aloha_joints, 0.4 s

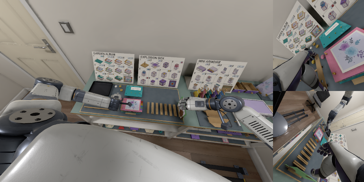R joints 40 60 -57 110 91 -55 -77, 468 -189 222, 35 7 -93, -25 97 -3, 60, tips 15 9 125, 21 84 125, 4 84 125, -12 85 122, -27 87 109. L joints 44 58 -97 114 5 -76 103, 404 305 68, -5 17 -99, -93 -36 -2, 96, tips 15 20 119, 21 -114 119, 4 -113 121, -13 -107 121, -28 -105 101. Torso joints 820. Base. Head 21 55. Camera 117 26 771, 54 20 -82, 36 -93 0
[0.763, 1.010, -1.697, 1.991, 0.084, -1.331, 1.791, 1.00, 0.015, 0.020, 0.119, 0.021, -0.114, 0.119, 0.004, -0.113, 0.121, -0.013, -0.107, 0.121, -0.028, -0.105, 0.101, 0.706, 1.040, -0.991, 1.928, 1.588, -0.962, -1.335, 0.62, 0.015, 0.009, 0.125, 0.021, 0.084, 0.125, 0.004, 0.084, 0.125, -0.012, 0.085, 0.122, -0.027, 0.087, 0.109, 0.820, 0.000, 0.000, 0.000, 0.364, 0.958]

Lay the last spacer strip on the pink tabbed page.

[0.782, 0.941, -1.684, 1.965, 0.117, -1.375, 1.775, 1.00, 0.015, 0.018, 0.119, 0.021, -0.111, 0.121, 0.004, -0.112, 0.121, -0.013, -0.107, 0.121, -0.029, -0.105, 0.101, 0.705, 1.040, -0.991, 1.928, 1.588, -0.962, -1.336, 0.62, 0.015, 0.009, 0.125, 0.021, 0.084, 0.125, 0.004, 0.084, 0.126, -0.012, 0.085, 0.122, -0.027, 0.087, 0.109, 0.820, 0.000, 0.000, 0.000, 0.363, 0.958]
